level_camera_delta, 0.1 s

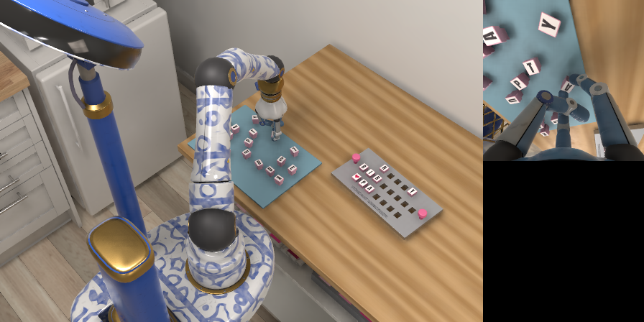R 24 1472 1357, 0 100 0, 99 0 -13, 29, tips 0 29 102, 17 10 151, -17 10 151. Base. Camera 1513, -3 76 65, 100 5 0

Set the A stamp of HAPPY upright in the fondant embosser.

R500487500500500500485t500499499i493499498m507499498 B500500500
